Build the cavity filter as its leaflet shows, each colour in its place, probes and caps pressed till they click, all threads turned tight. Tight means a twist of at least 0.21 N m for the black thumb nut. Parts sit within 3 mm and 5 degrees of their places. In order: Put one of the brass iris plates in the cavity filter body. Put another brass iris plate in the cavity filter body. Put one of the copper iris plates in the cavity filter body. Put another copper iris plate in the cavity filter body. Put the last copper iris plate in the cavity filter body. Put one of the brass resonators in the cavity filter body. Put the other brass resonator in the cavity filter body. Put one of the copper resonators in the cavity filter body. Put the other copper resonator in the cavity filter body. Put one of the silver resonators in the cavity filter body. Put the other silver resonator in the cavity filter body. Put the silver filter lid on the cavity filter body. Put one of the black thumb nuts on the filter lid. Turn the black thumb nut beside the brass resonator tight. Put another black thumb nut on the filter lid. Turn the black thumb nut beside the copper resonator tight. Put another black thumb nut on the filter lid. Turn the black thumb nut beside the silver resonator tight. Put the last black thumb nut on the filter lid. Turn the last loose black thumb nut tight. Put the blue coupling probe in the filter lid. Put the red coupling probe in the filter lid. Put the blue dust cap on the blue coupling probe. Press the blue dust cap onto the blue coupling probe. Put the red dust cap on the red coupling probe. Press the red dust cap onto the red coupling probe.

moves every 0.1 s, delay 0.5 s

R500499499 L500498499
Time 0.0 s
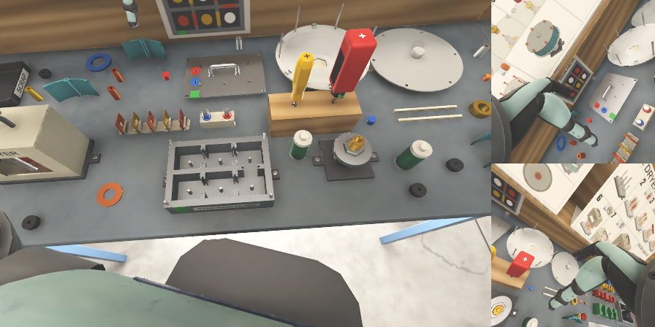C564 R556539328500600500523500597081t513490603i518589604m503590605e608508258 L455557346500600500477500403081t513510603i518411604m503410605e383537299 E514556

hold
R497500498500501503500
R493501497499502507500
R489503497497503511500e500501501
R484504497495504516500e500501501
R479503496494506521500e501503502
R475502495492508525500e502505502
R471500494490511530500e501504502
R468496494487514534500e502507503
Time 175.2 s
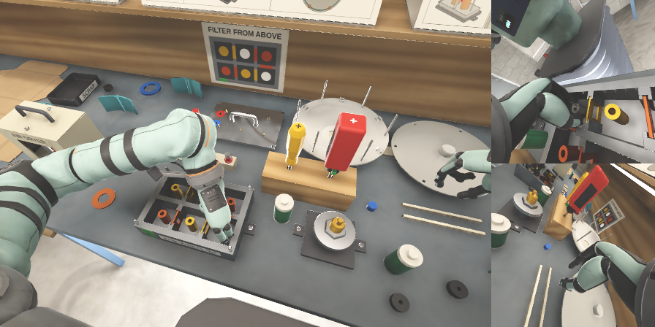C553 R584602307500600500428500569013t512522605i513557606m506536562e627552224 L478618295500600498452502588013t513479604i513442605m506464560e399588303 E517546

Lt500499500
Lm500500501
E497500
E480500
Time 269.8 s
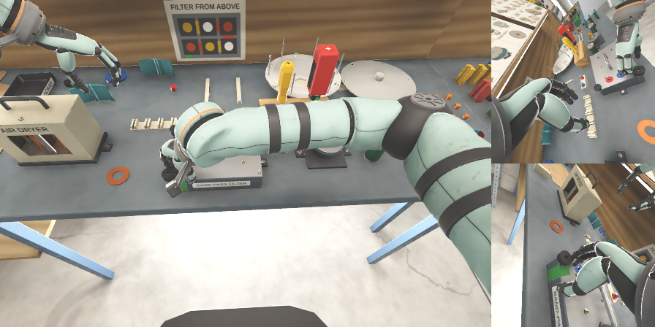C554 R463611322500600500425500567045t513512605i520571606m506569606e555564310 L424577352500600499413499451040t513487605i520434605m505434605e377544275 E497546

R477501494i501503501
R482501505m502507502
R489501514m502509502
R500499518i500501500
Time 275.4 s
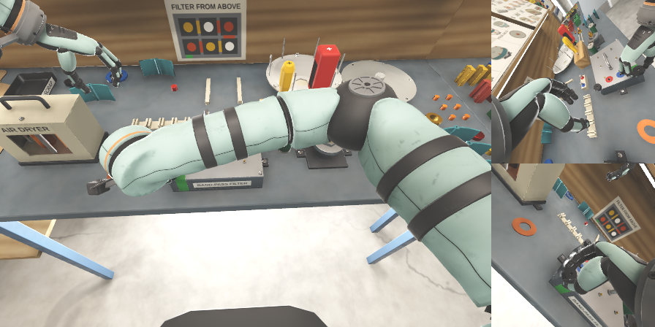C554 R455611321500600501486499599018t509523603i520552604m507557606e533556307 L425577352500600499413499451040t513487605i520434605m505434605e378544276 E497546

Rt511517495i499495499
hold
hold
R501498499500500500500
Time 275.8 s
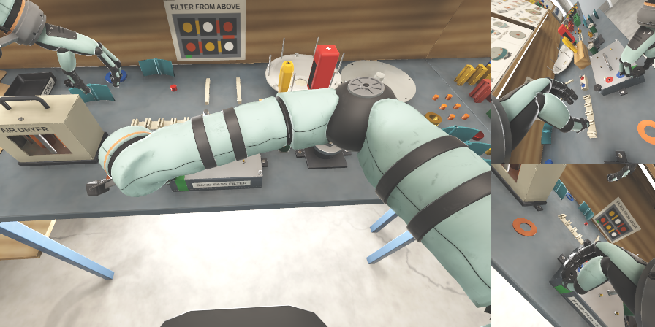C554 R454611322499600501485499599019t510523604i520551604m506557606e532556307 L424577352500600499413499451040t513487605i520434605m505434605e377544276 E497546

Rt505514495
Rt498512496i499494498m500482493
Rt494511496m500487495
hold
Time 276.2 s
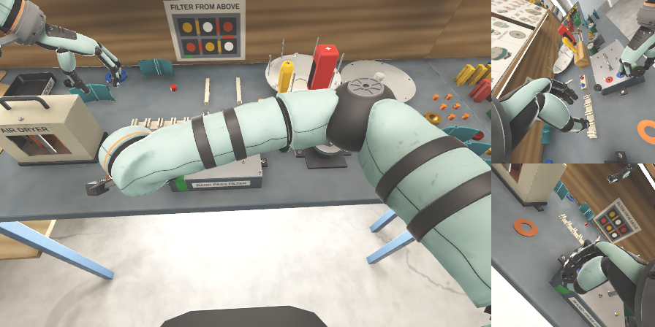C554 R454611322499600501484498599019t510523604i520551604m505557606e532557307 L424577352500600499413499451040t513487605i520434605m505434605e377544276 E497546

Rm500488495
Rt494504499m500489496
Rt493496502i500503501m500496498
Rt492484504i501513502m500506499
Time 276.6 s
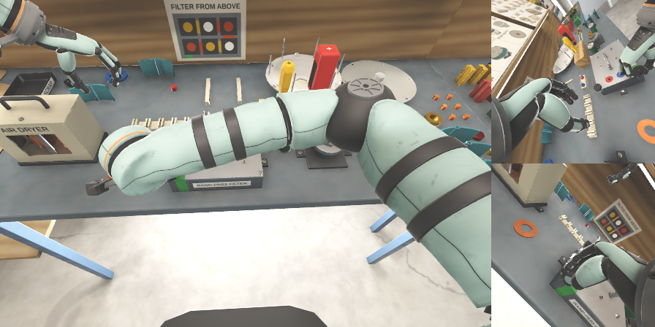C554 R454611322499600502484498599004t522534601i519548604m504554605e532557307 L424577352500600499413499451040t513487605i520434605m505434605e378544275 E497546

Rt491477504i501518502m500512500
Rt490474504i501516501m500512500
Rt488471503i500509500m500508500
Rt486468503m500503500
Rt485466502
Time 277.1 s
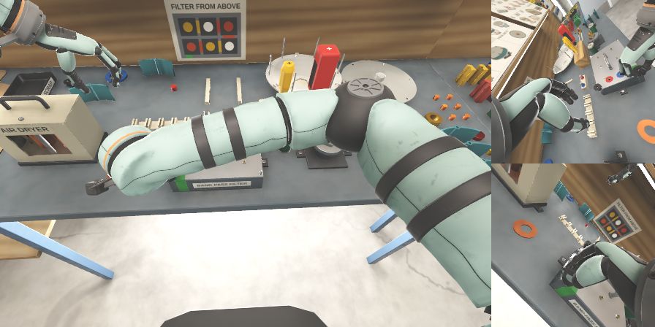C554 R453611322499600502485498599001t521537600i519547604m505554606e532557307 L425577351500600499413499451040t513487605i520434605m505434605e378544275 E497546

Rt483464500
Rt493488499
Rt503507500
Rt506513502
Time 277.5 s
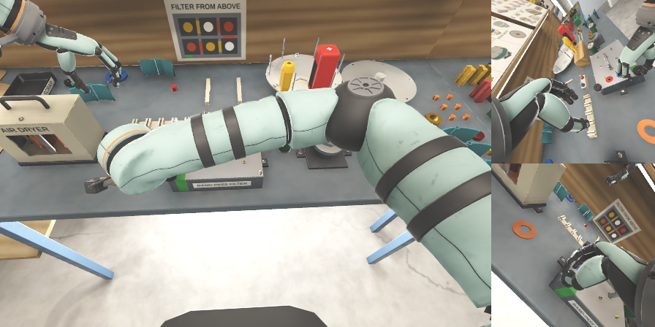C554 R453610322499600502485498599021t521532601i520565605m505566606e532556307 L425577352500600499413499451040t513487605i520434605m505434605e378544275 E497546

Rt505511501
Rt503506500
hold
hold
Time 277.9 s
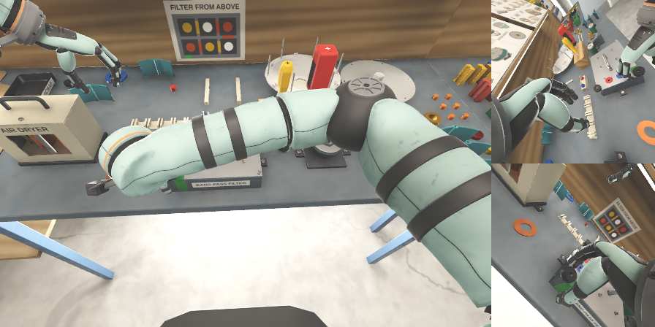C554 R454610322499600502485498599055t506499603i520566605m505566605e531557308 L424577352500600500413499451040t513487605i520434605m505434605e377544276 E497546

R502499499499496499500t500502500i500497500m500497500
R504499499499481499500t500503500i500498500m500498499
R505499499499466499500t500500501i500499500m500499500
R504498499500459500500t500502500i500499500m500498500
